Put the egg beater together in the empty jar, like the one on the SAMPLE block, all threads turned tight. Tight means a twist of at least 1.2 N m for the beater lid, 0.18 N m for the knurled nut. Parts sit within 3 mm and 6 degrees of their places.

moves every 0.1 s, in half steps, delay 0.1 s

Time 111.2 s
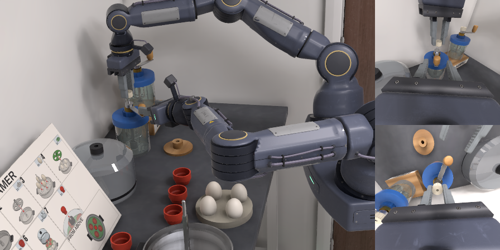C528 R443690667500600500457500410026e522628675 L459691647440525576578500562046e512664528

hold
R504496497
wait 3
R504502497 L496500503
R504506497 L490502510500498502500e495514517
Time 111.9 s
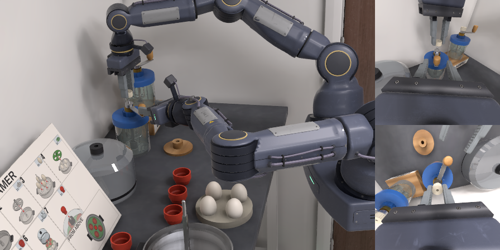C528 R443690667500600500457500410026e522628675 L459691648440525576578500562046e512664528

R502506498 L485504519e494524522
R502506500 L484506523e495530525
L480506524e495530527
L480504524e496532531
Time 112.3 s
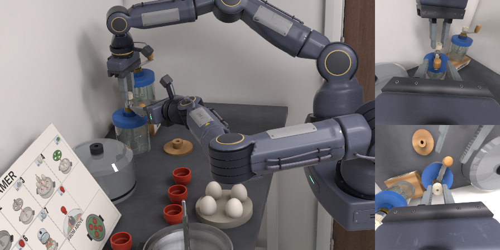C528 R443691667500600500457500410026e521628675 L455692652439524576578500563046e511668532

R502498498 L485504519e497528527
L491504514e499518516
Le500512508
hold
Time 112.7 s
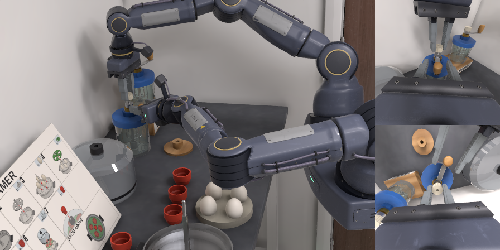C528 R443692667500600500457500410026e521628675 L451694656439524576578500563046e510673537

hold
L502498498500500500478
hold
hold
hold
